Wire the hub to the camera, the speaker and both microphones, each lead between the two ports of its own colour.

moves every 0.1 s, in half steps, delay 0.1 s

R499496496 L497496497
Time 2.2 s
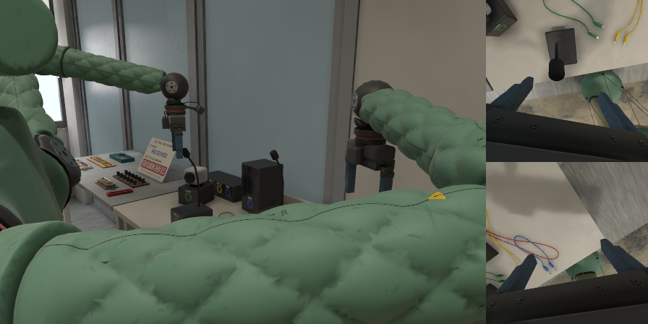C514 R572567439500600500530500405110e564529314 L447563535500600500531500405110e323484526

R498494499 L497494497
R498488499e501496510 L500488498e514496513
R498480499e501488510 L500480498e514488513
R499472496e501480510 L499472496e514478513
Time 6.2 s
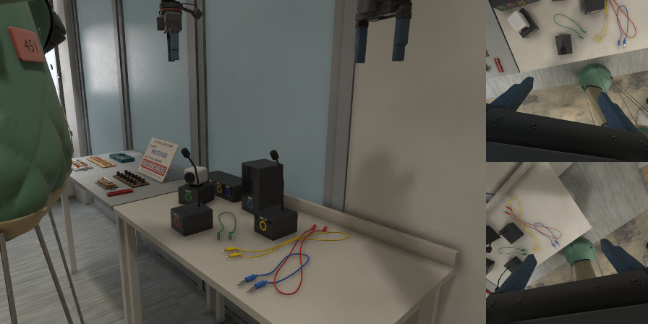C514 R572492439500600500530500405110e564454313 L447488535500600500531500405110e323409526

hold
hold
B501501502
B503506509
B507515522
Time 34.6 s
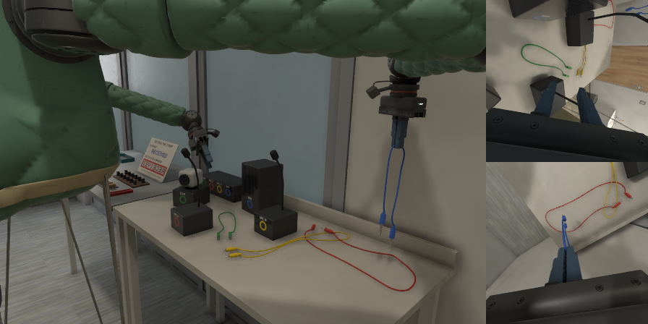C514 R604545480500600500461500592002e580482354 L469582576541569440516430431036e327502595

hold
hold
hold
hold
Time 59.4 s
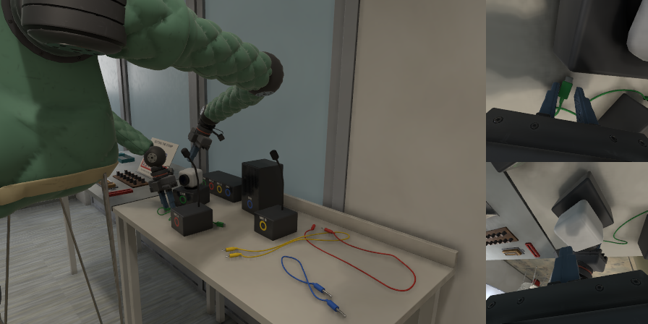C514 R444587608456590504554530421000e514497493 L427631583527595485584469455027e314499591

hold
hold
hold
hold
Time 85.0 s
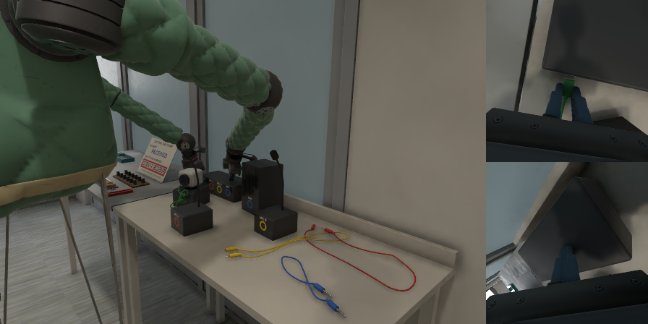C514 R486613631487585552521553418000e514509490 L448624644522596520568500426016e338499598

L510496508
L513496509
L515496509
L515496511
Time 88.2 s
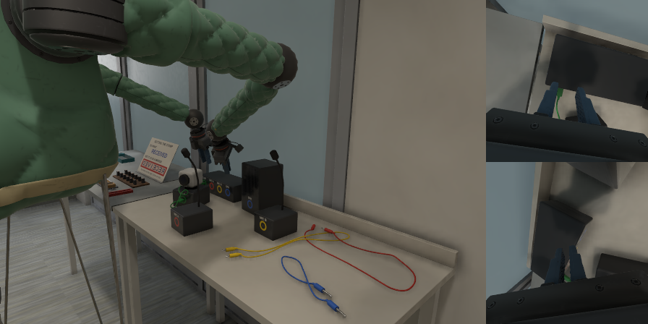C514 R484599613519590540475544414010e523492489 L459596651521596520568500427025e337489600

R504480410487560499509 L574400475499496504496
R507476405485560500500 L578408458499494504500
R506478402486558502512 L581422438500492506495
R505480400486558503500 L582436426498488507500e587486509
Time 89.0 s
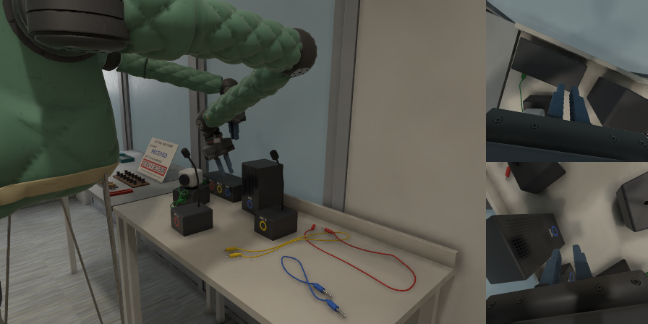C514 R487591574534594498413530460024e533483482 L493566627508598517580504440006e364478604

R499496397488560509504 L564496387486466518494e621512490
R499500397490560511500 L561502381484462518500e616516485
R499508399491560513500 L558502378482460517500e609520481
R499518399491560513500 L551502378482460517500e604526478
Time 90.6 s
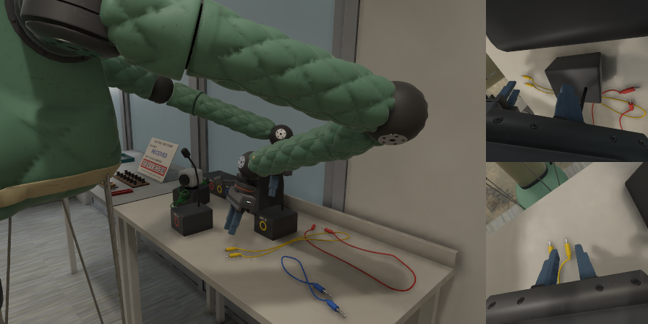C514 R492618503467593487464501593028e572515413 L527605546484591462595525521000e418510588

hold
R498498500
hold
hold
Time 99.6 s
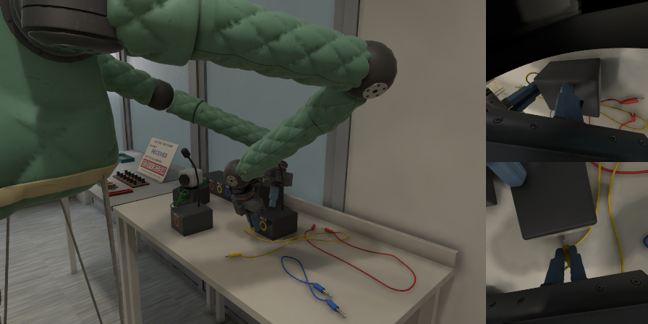C514 R513624524527594523564500423010e566495439 L527613547485591461594525522000e419516586

R509498504
R510498506
R510496506
R510498506
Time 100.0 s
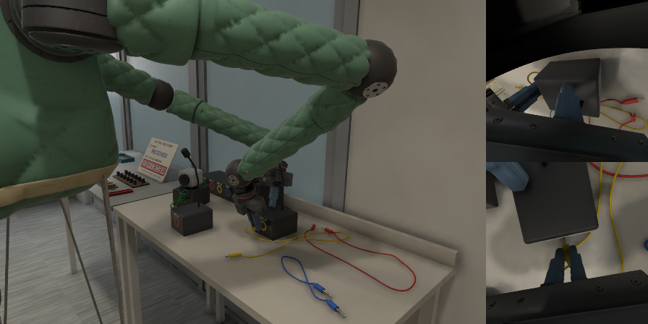C514 R515624526527594523564500423010e566495439 L527613547485591461594525522000e419516586

R510498506
R510498506
R512498507
R515498509
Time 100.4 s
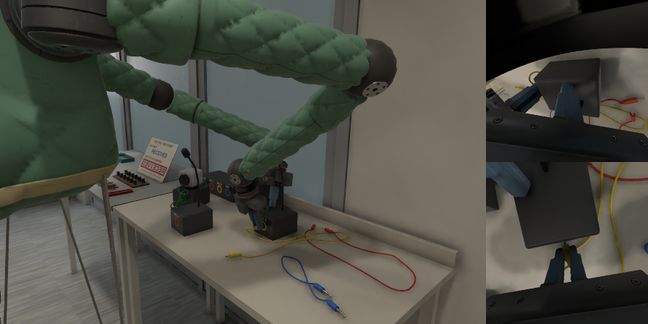C514 R516624526526594522564500423010e566494439 L527613547486591461594524522000e419516586

R515498511
R518498512
R518498512
hold
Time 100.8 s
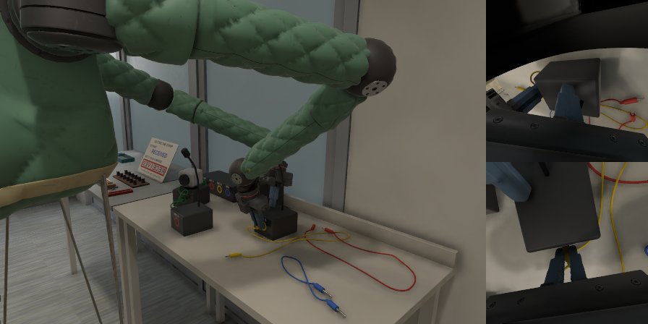C514 R517624527526594522564500423010e566494439 L527613547486591461594524522000e419516585

hold
R505498503
R497498497
hold
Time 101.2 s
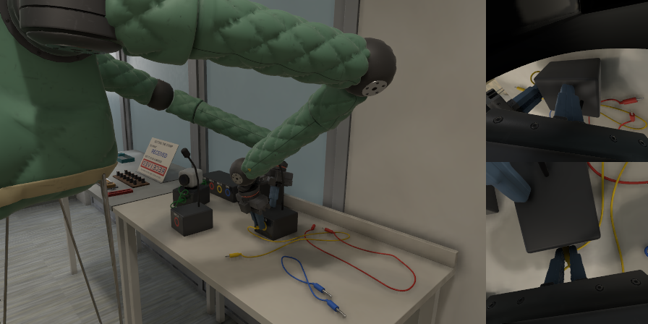C514 R517624527526594522564500423010e566494439 L528613547486591461594524522000e419516585

R497496495
R497496497500500500500
hold
hold
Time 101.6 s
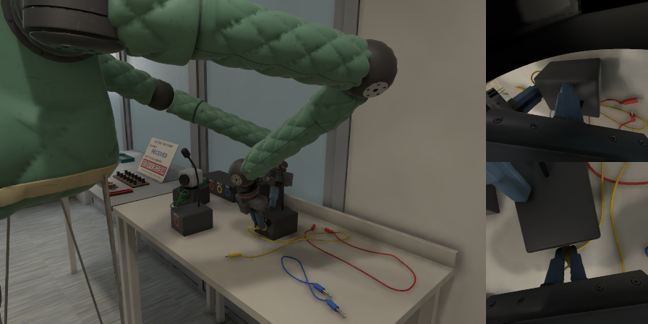C514 R517624527527594523564500423010e566494439 L528613547485591461594525522000e419516586

hold
R500496498500500500518 L497524495
hold
hold
hold
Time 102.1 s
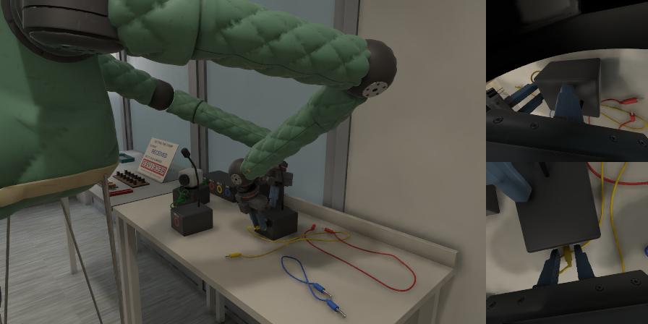C514 R517624527527594522564500423028e566494439 L528613547486591461594524522000e419516586

R501494498 L497520495
R499472496 L497498495
R494450493500506500500e506470499 L497468497e507486502
R490446486500520500500e504476499 L496428507502502500500e503464512
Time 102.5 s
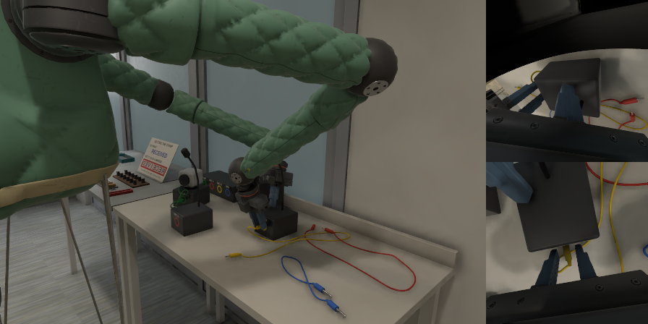C514 R517622527527594522564500423028e566493439 L527613547485591461594525522000e419516586

R486458479500536500500e500498500 L492398518502506500500e496452516
R485470475500550500500e496516501 L486384533502508500500e492448518
R485482473500558500500e495528503 L483384546502512500500e490446517
R487490474499560502500e494534501 L480394559504514499500e487450516
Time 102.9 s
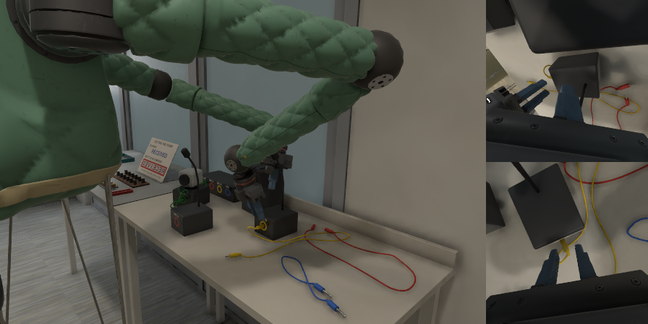C514 R515613524532594515543500410028e567490438 L526594551485591463595524519000e415504591

R491494473499562502500e494536500 L476402574503518497500e482450517
R491496473500560502500 L464430587505524497500
R489496474500560502500 L453458599507528496500
R489498472500562502500 L443484609509534496500
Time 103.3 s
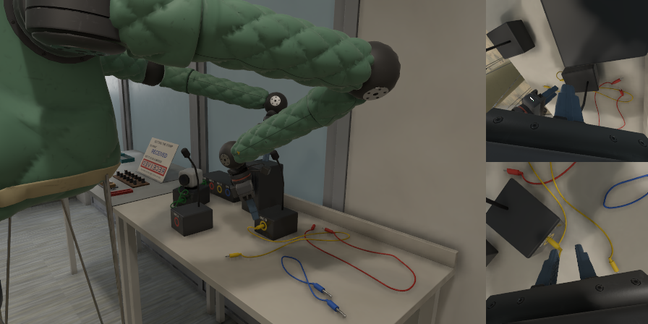C514 R513611519533594500499500400028e567496437 L520575567482593468598521506000e407492596

R489498472500560500500 L442506612509540494500e475494508
R489498472500562500500 L443514616510548491500e471496507
R489498474500562502500 L445514615512554489500e471496507
R487498472502560501500 L446526613511558487500e475506506
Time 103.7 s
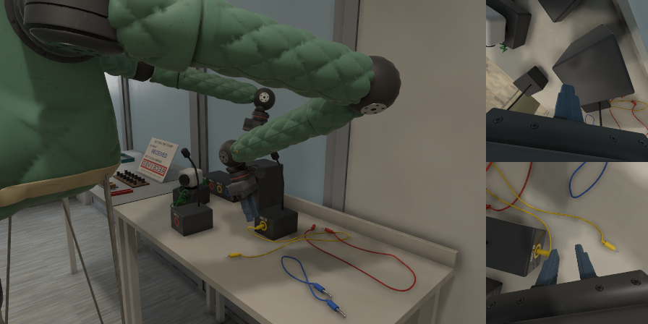C514 R510611513529595485454500411028e567503434 L508574592479596480596516478000e396489600

R487498474502560501500 L453536607509560485500e476514504
R487500474500560502500 L455550600507558486500e478522502
R485500475500562500500 L455562600506556484500
R484500477502560500500 L460568593504552484500
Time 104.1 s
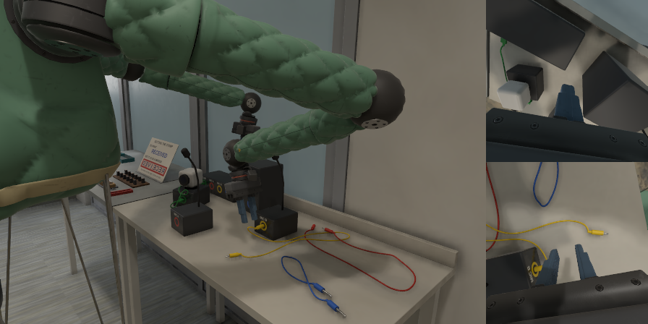C514 R508611508518595475419500441028e568510428 L497583616484599494579509440000e385489601

R486500477502562500500 L460572595502552485500
R486502477502562501500e501528471 L466572587500550485500e498544492
R486502477502562501500 L467568581500548485500e506542492
R486504477502560500500 L474550562501538487500
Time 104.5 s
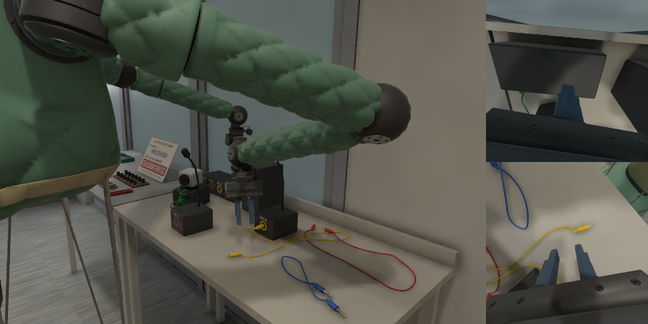C514 R504611504505595470401500484028e568516421 L488599637494600499551503414000e378496601

R484504479502558500500 L483534539500524492500
R484506479502560500500 L492514518501512496500
R487508481502560500500 L499502502
R487510481502562500500
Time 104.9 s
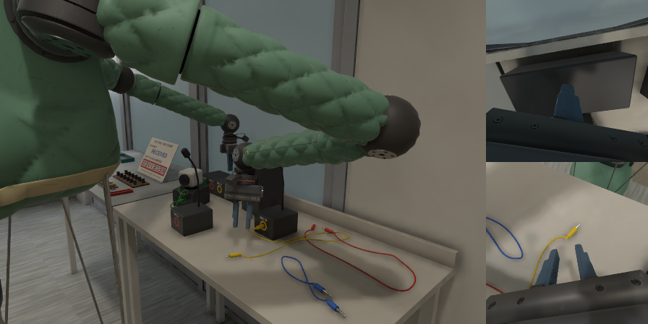C514 R501613500492596473404500529028e569522412 L484608648500600500533500406000e376501601

R485510483502562500500
R485512483501560498500
R488512485501560498500
R488512486502560500500
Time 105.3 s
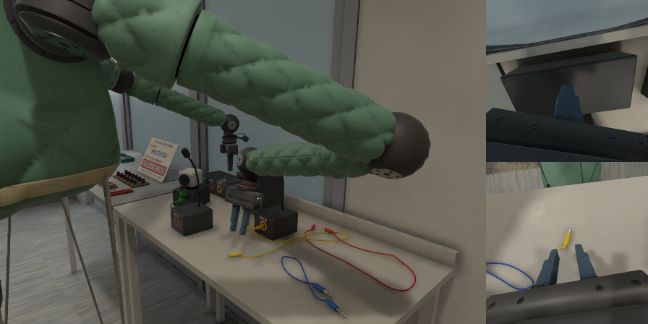C514 R498615496482596480427500569028e569528402 L484607648500600500533500406000e376501601

R489512488502556500500e496522466
R493510489501544498500
R496506493500530498500
R497502495500516500500
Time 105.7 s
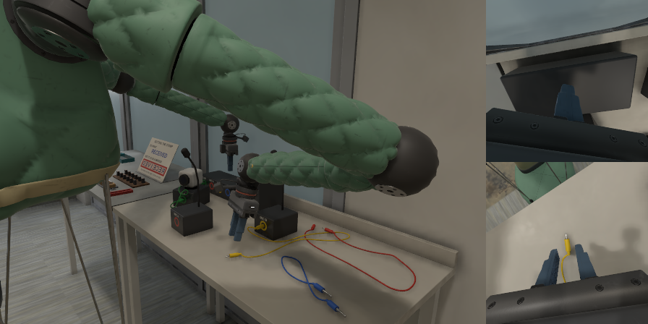C514 R496618494476597490461500592028e568533393 L484607648500600500533500406000e376501601

hold
hold
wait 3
R499498496 L501494496
hold
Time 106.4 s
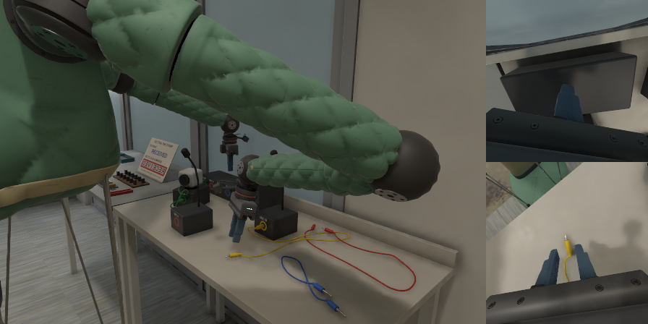C514 R496619494476597491467500595028e568534391 L484607648500600500533500406000e376501601

R499498496 L501496496
hold
hold
R500518498502498500500
R500538498502496500500
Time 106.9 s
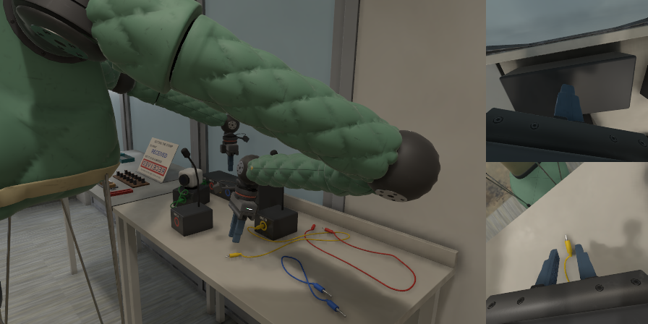C514 R496619494476597491467500594028e568534391 L485607647500600500533500406000e376501601

R499546496
R501544498500498502500
R501538496
R500526498
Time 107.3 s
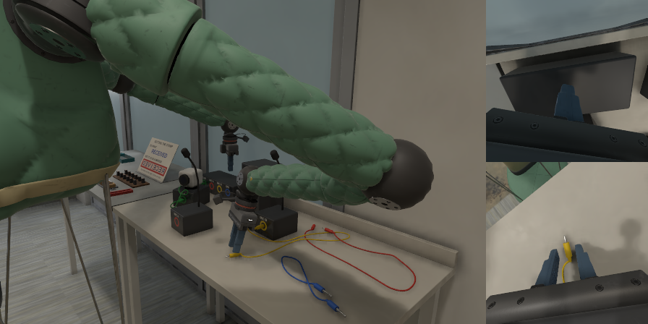C514 R496628493475597491465500594028e566538391 L485607647500600500533500406000e376501601

R498514499
R500506498
hold
hold
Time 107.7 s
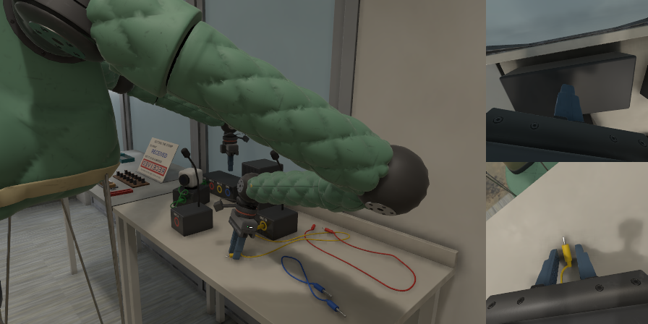C514 R496633494475596491465500594028e565540391 L485607647500600500533500406000e376501601

R499498496502500500471
hold
hold
R500498498
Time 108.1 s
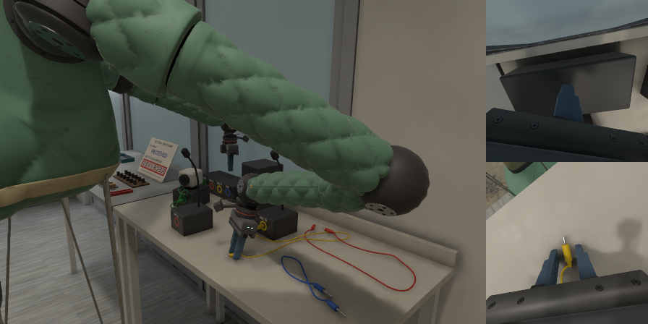C514 R496633493475597492465499594027e565540391 L485607647500600500533500406000e377501601

hold
hold
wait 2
R499468502498496499500
R498438509498490499500e512470532
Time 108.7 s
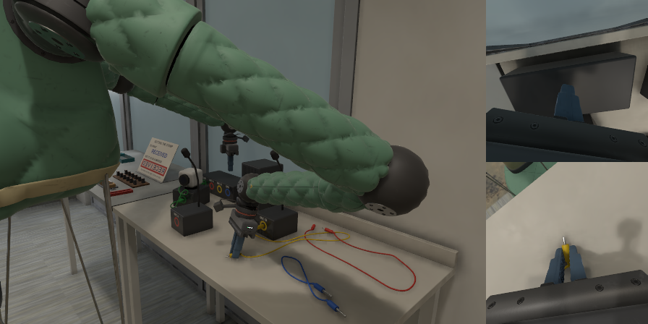C514 R496633494475597492465499594010e565540391 L485607647500600500533500406000e377501601

R498424533495472497500
R496426557490452494500
R498436573490444492500
R498442583490440492500
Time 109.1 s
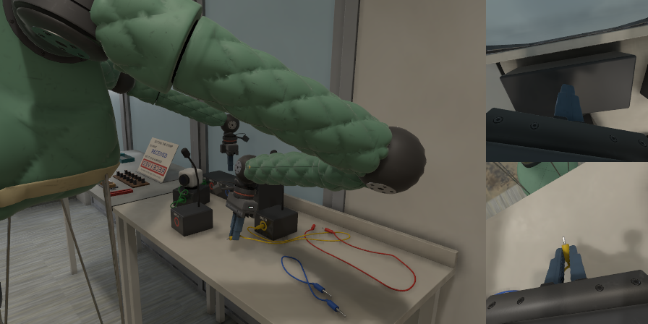C514 R495619501480597483447504585010e567533404 L485607647500600500533500406000e376501601

R500456581491440490500
R502462582493440487500
R500470582495440489500
R499472587495438489500
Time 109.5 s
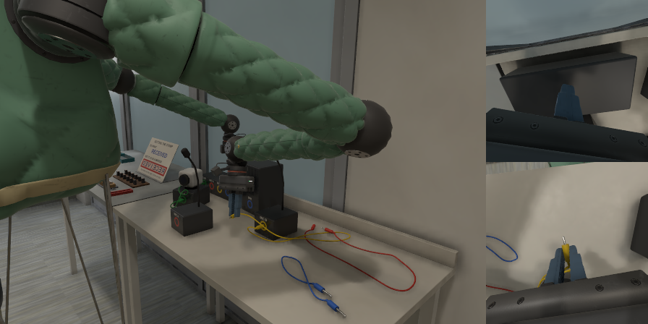C514 R496609519498596471416514552010e562523431 L485608648500600500533500406000e376501601

R497478587497440486500
R495480588498442486500
R490482589500440485500
R487482588503438487500
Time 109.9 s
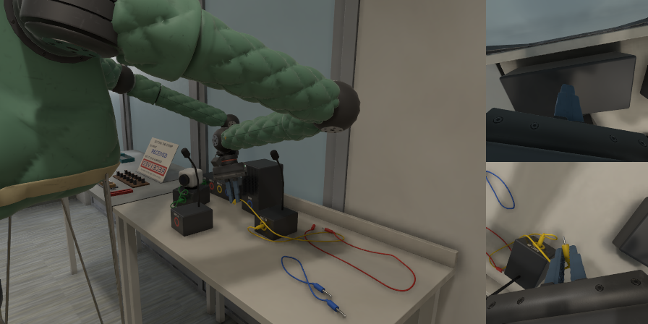C514 R495605539520594472403523510010e552514454 L485607647500600500533500406000e376501601

R484484584505440488500
R480484585505438488500
R478488584507440488500
R476490584507440488500
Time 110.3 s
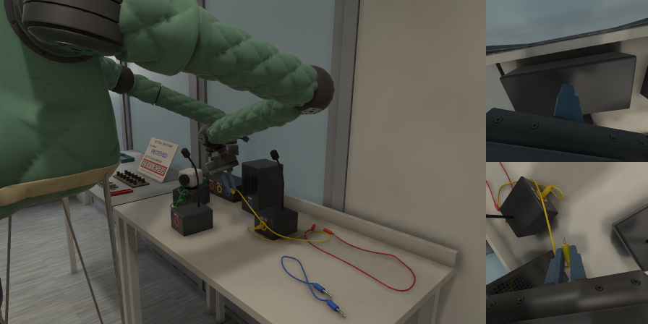C514 R492602558539591487412533467010e541505470 L485607647500600500533500406000e376501601

R477492582508440490500
R477494582510440489500
R478496584512440491500
R477498582513438493500
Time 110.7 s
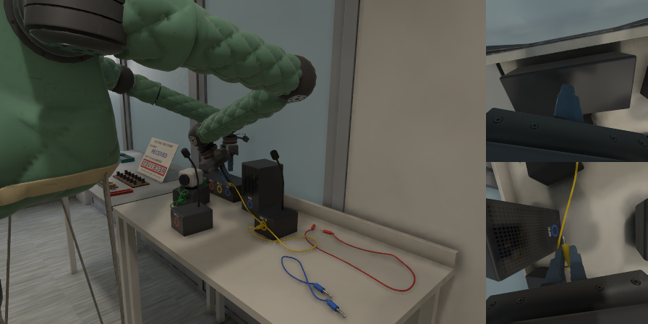C514 R486601579547587515442543431010e531498482 L485608647500600500533500406000e376501601

R479502580513438495500
R480504575514440497500e479500516
R479504571514440498500e483502513
R478504567515440500500
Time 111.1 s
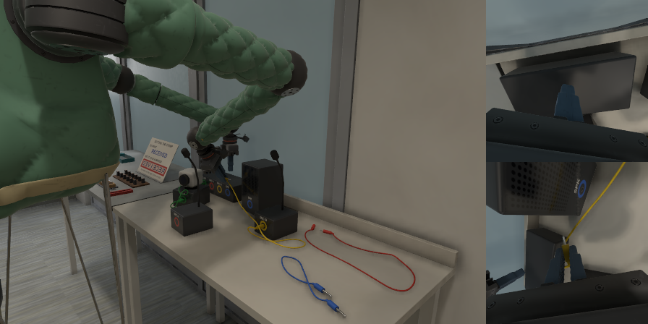C514 R482602595539583539475551417010e528495484 L485607647500600500533500406000e376501601

R475504564515440500500
R474504560513440503500
R470502553514440505500
R471500547514440505500
